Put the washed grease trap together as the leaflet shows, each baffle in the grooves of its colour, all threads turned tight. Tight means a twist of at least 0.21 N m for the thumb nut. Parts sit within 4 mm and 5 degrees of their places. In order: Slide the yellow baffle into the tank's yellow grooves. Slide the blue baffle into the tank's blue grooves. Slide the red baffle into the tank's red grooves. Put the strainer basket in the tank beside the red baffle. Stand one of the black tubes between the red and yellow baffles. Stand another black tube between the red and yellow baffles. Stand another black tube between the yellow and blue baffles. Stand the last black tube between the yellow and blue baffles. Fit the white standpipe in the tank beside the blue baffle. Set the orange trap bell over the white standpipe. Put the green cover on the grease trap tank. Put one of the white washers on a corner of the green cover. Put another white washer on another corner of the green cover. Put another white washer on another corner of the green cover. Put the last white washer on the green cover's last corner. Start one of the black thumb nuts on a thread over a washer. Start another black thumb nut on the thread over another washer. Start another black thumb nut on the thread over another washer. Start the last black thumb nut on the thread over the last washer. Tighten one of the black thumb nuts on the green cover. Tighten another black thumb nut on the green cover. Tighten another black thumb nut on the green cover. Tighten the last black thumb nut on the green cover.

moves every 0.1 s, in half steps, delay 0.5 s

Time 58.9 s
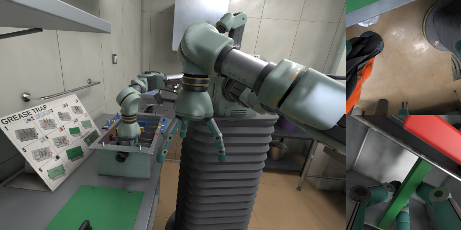C518 R459602416498600503600502495000t500490645i506501645m496501646e469533484 L513553347500600500489500599142t500582647i571459647m429459647e568518311

hold
R502496502
hold
hold
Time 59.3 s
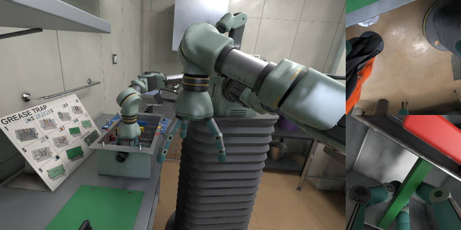C518 R459602416498600503600502495000t500490645i506501645m496501646e469534484 L513553347500600500489500599142t500582647i571459647m429459647e568518311

hold
Rt500507497i489495494m512494493
Rt500499500i499500500m501500500
R504494502t500499500i501501500m499501500
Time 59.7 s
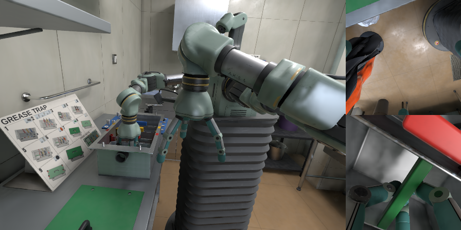C518 R459602416498600503600502495000t500490645i506501645m496501646e469534484 L513553347500600500489500599142t500582647i571459647m429459647e568518311

Rt500498499i502501499m498501499
Rt500497499i503501499m497501499
R502492502t500492500i508505500m491506500
R502480502t500485501i513509501m484510500
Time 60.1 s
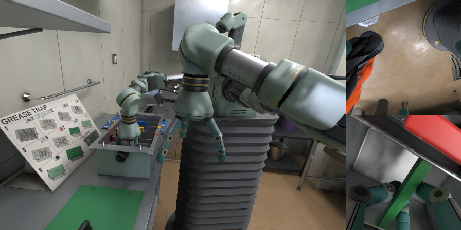C518 R458602416498600503600502495000t500490645i506501646m496501647e469534484 L513553347500600500489500599142t500582647i571459647m429459647e568518311

R502464502t500488501i511508501m487509500
R501436504t500496501i506505501m492505500
R503412506t500503500m498502500
R502398514t500503500
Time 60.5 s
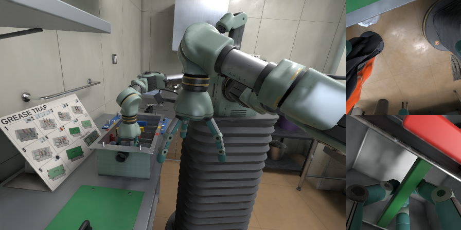C518 R459602416498600503600502495004t500486645i509503646m493502646e469534484 L513553347500600500489500599142t500582647i571459647m429459647e568518311

R503396523
R502414531
R502434531
R503460525
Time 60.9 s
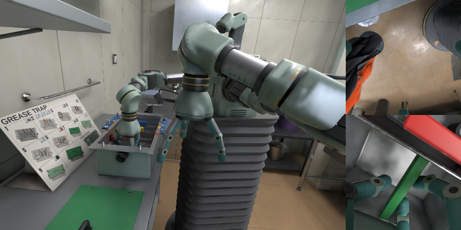C518 R459598416498600503600502495033t500473646i520511646m480511646e468531484 L513553347500600500489500599142t500582647i571459647m429459647e568518311

hold
R503490508
hold
hold
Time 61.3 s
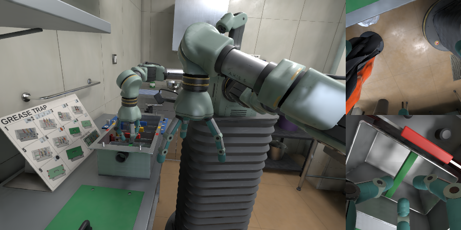C518 R459583418498600503600503495032t500476646i520512647m479512646e467521487 L513553347500600500489500599142t500582647i571459647m429459647e568518311

hold
R502494520500498500500t500496500i504503500m496502500
R501490540500496500500t500490500i509505500m491505500
R501484575500488500500m492505500
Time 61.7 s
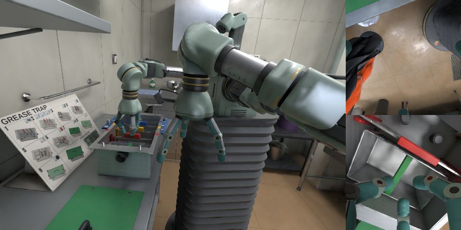C518 R459579421498600503600502495032t500476646i520512647m479512646e467517489 L513553347500600500489500599142t500582647i571459647m429459647e568518311

R499480603500482500500
R500476627500474498500e489484620
R499474641500468498500e495482634
R502474647500462498500e503484639
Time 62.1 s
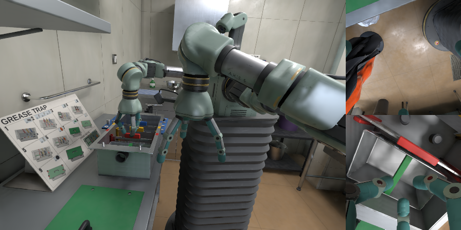C518 R459578421498600503600502495033t500475646i521512647m479512646e467517490 L513553347500600500489500599142t500582647i571459647m429459647e568518311

R503476652500458498500
R505478652500454498500
R507480652500452498500
R508482650500450498500
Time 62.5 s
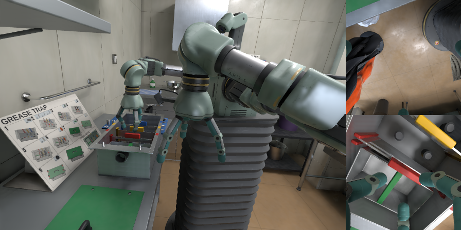C518 R458576434498600503600502503051t500466646i529517647m471517647e465515503 L513553347500600500489500599142t500582647i571459647m429459647e568518311

R510484650500448496500
R510488650500448496500
R509494652500450498500
R509502652498452498500
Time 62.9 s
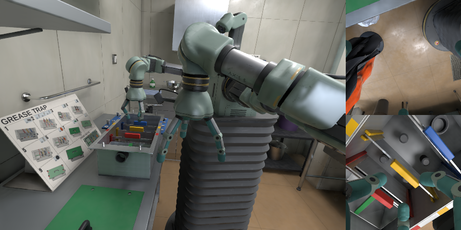C518 R459573456498600502597502523052t500466646i529517647m471517647e466512525 L513553348500600500489500599142t500582647i571459647m429459647e568518311

R507512652498452498500
R506526648498456498500
R505542640500458498500
R503558625500464500500
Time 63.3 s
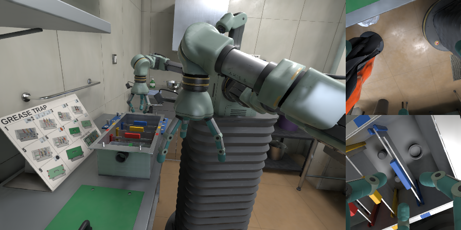C518 R460570479499600501588500548052t500466646i529517647m471517647e473509547 L513553347500600500489500599142t500582647i571459647m429459647e568518311

R501568607500470500500
R498568580500478500500
R499558554500486500500
R498538530
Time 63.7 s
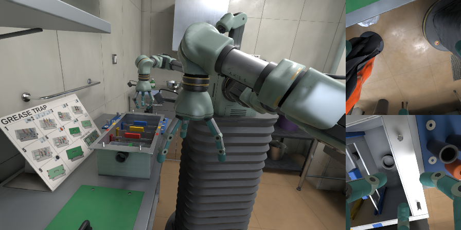C518 R461572501500600500573500569052t500466646i529517647m471517647e486509567 L513553348500600500489500599142t500582647i571459647m429459647e568518311

hold
R501506506
hold
hold
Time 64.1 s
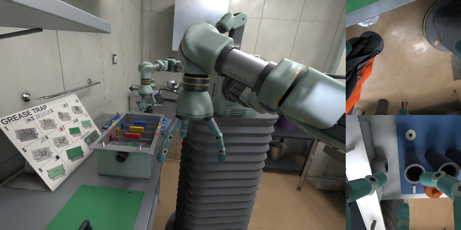C518 R461581519500600500560500580052t500466646i529517647m471517647e496514579 L513553348500600500489500599142t500582647i571459647m429459647e568518311

hold
hold
hold
R502498498
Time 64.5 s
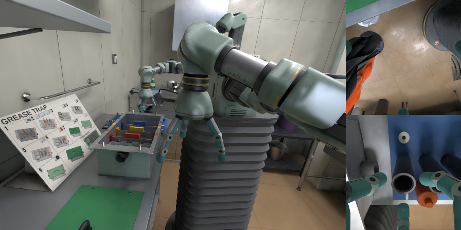C518 R460586522500600500557500582052t500466646i529517647m471517647e498517581 L513553348500600500489500599142t500582647i571459647m429459647e568518311

hold
hold
hold
hold
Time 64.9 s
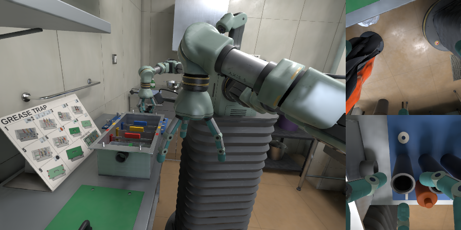C518 R460586523500600500557500582052t500466646i529517647m471517647e498517581 L513553348500600500489500599142t500582647i571459647m429459647e568518311

R502518502500498500500t500504500i495497500m504497500
R500534502
R502536502t500504500i495497500m504498500
Rt500504500i495497500m504498500
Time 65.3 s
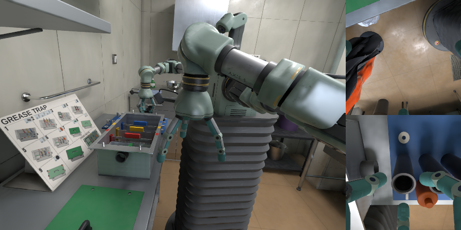C518 R460586522500600500557500582052t500466646i529517647m471517647e498517581 L513553348500600500489500599142t500582647i571459647m429459647e568518311

Rt500504500i495497500m504498500
Rt500504500i495497500m504498500
Rt500504500i495497500m504498500
Rt500505498i492496496m507496497
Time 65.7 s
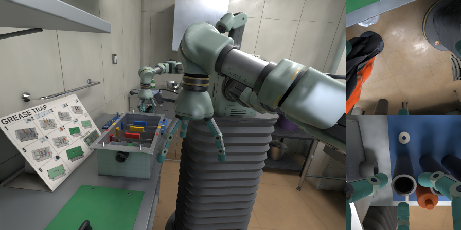C518 R460588522500600500557500582045t500469646i526515647m473515647e498518581 L513553348500600500489500599142t500582647i571459647m429459647e568518311

Rt500517492i477487486m523487487
R502496502t500529485i465480473m535480475
R500478502t500532481i462478469m538478470
R500456500t500531482i464479471
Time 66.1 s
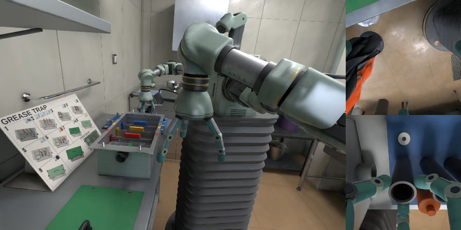C518 R460592522500600500557500582036t500473646i521512647m477513647e498519580 L513553348500600500489500599142t500582647i571459647m429459647e568518311

R500420498m537478471
R501388494
R498364486502498500500m537477471
R495352475
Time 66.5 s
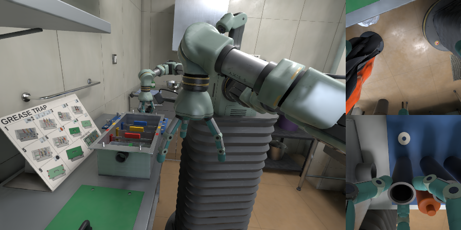C518 R460592522500600500557500582031t500475646i519511646m479512646e498519581 L513553348500600500489500599142t500582647i571459647m429459647e568518311

R491352457
R487358440e466416445
R484374421500498500500
R482390405
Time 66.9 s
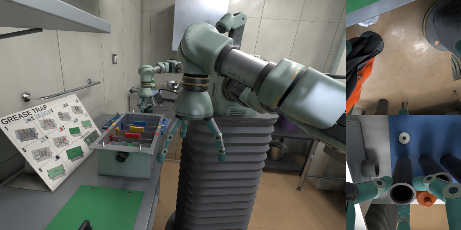C518 R460583522500600500557500582030t500476645i518510645m479513646e498515581 L513553348500600500489500599142t500582647i571459647m429459647e568518311

R482414387
R483436373
R485460359
R486482351
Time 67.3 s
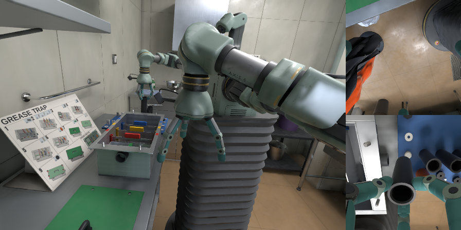C518 R458561517500600501556500583030t500476645i518510645m479513646e496504576 L513553348500600500489500599142t500582647i571459647m429459647e568518311

R487500347
R487514345500498500500i464480472m537476470
R487522347
R486526349
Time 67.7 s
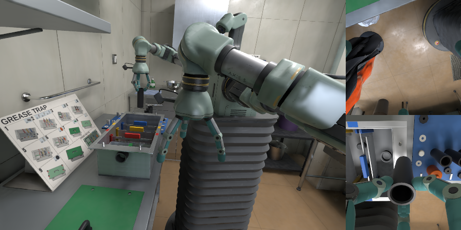C518 R455546501500600501555500583030t500476645i518510645m479513646e487494563 L513553348500600500489500599142t500582647i571459647m429459647e568518311

R484530355
R485532363498498502500
R488530388
R490524416
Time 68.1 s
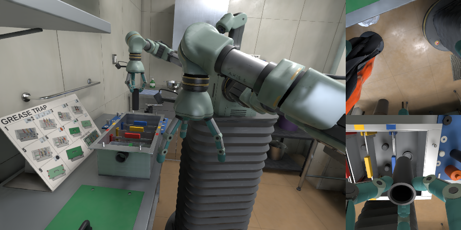C518 R452545478500600501555499583030t500476645i518510645m479513646e477491543 L513553347500600500489500599142t500582647i571459647m429459647e568518311

R496514451
hold
hold
R502498500
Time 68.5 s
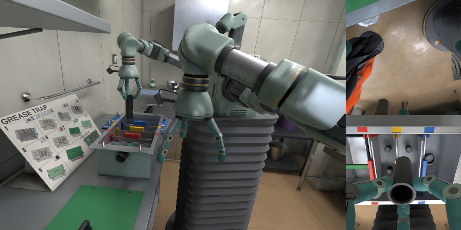C518 R449549455500600501555499584030t500476645i518511645m479512646e470493522 L513553347500600500489500599142t500582647i571459647m429459647e568518311

hold
hold
R501506504496500500500
R499518506494500497500
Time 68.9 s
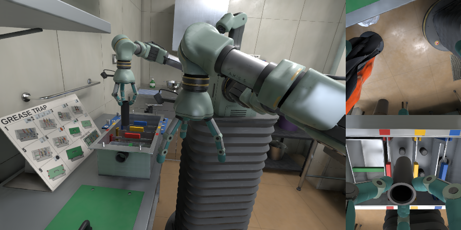C518 R448553444500600501554499584030t500476645i518511645m479512646e469495511 L513553347500600500489500599142t500582647i571459647m429459647e568518311

R499542508
R499564506496500498500
R501588504
R502604502
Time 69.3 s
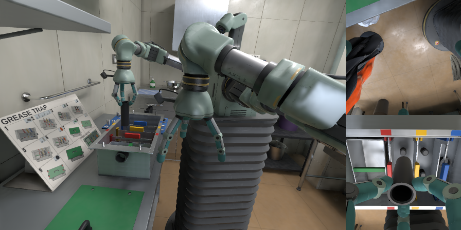C518 R448553444500600501554500584030t500476645i518511645m479512646e469495511 L513553347500600500489500599142t500582647i571459647m429459647e568518311

R502608502
R504604502
R504588502498500500500i465479473m536475470
R504574502
